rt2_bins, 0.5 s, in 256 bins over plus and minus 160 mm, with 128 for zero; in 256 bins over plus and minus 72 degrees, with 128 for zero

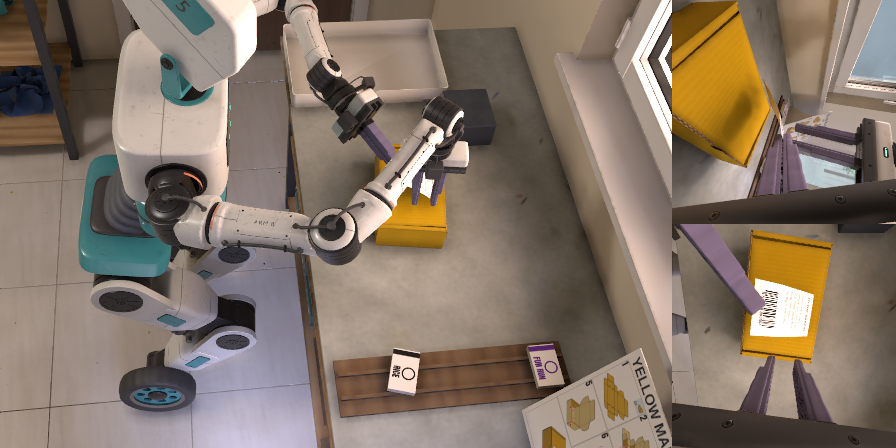R 551 -126 163, 3 0 -100, 100 -9 3, 28. L 503 -38 156, 59 -76 -27, 38 -3 92, 0. Base. Camera 203 -1147 1613, 9 55 -83, 100 -5 7

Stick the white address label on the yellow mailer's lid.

0 128 128 128 128 128 128 200 130 128 116 128 127 129 255 128 128 128
